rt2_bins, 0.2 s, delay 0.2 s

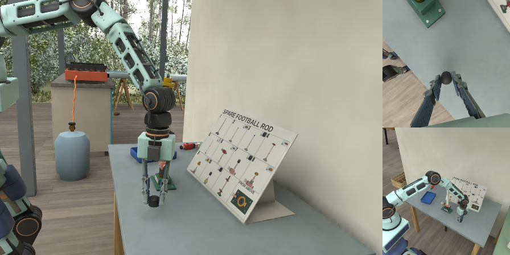R 508 -345 60, 0 1 -100, 91 -42 -1, 30. Base. Camera 312 -1081 453, 36 90 -23, 93 -35 7

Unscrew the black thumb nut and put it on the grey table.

0 128 128 122 128 128 128 219 128 128 128
